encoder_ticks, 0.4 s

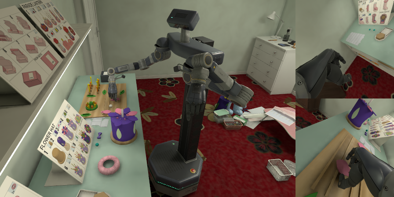R joints 70 56 -83 68 94 -79 -86, 455 -330 839, -1 1 -100, 21 98 1, 34, tips 16 13 110, 15 80 111, 6 44 74, -10 40 66, -21 39 60. L joints 104 92 -46 106 75 -107 43, 302 519 1219, 0 0 -100, -64 -77 0, 26, tips 15 -18 125, 15 -75 126, 6 -44 74, -10 -40 66, -22 -39 60. Torso joints 617. Base. Camera 736 1095 1730, -32 -79 -53, -93 38 0
2847,2690,1102,2819,3122,1148,1068,34,16,13,110,15,80,111,6,44,74,-10,40,66,-21,39,60,3235,3091,1529,3257,2897,828,2534,26,15,-18,125,15,-75,126,6,-44,74,-10,-40,66,-22,-39,60,617,0,0,2048

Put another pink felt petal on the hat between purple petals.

2843,2684,1101,2805,3119,1150,1053,28,16,17,109,16,75,108,6,44,72,-10,40,64,-21,39,57,3234,3091,1529,3257,2897,828,2534,26,15,-18,125,15,-75,125,6,-44,74,-10,-40,66,-22,-39,60,617,0,0,2048
